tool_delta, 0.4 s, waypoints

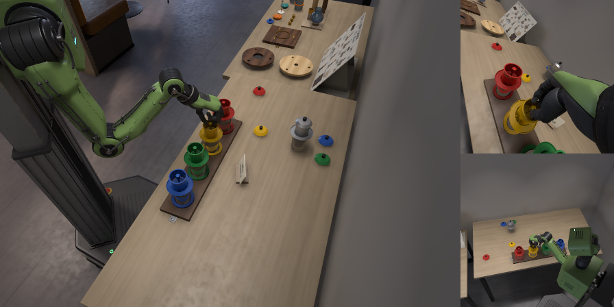R -73 734 756, 0 100 0, 97 0 26, 13, tips 15 33 124, 24 61 126, 7 61 125, -10 41 64. Base. Camera 900, 0 77 64, 100 0 0

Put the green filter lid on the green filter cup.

R514525479500500494510t500495500i500505500m500505500r500499502 B500500500
